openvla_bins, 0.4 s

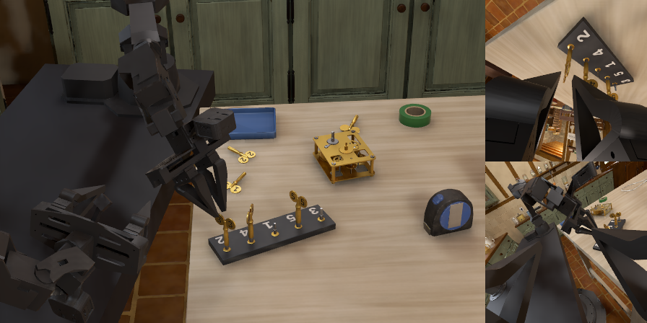R -159 54 1061, 34 -41 84, 93 30 -23, 66. L -37 69 1216, 48 87 15, 62 -45 65, 16. Camera 804, -4 -84 -54

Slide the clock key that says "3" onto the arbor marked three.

128 128 128 128 128 128 255 128 136 134 128 128 128 62
